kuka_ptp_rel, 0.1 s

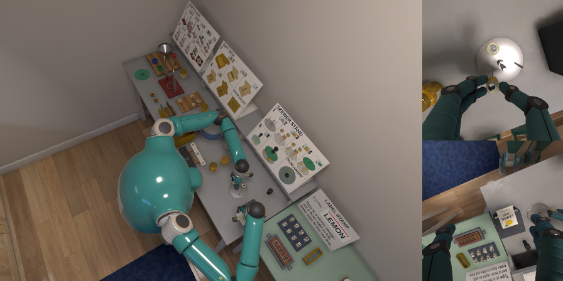R joints 70 76 -35 126 101 -106 -22, 360 -252 1032, 1 0 -100, 0 100 0, 126, tips 0 -75 146, 12 74 147, -12 74 147. L joints 87 34 -78 101 -100 83 -18, 408 10 853, 0 -1 -100, -22 -98 1, 18, tips 0 19 146, 12 -15 147, -12 -17 146. Torso joints 469. Base. Camera 54 -447 2280, 17 46 -87, 97 -21 7

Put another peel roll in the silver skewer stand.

L: PTP_REL {A1 -0.79, A2 -0.53, A3 -0.64, A4 -0.70, A5 -0.95, A6 -0.74, A7 -0.19}
L: GRIP(3.0)
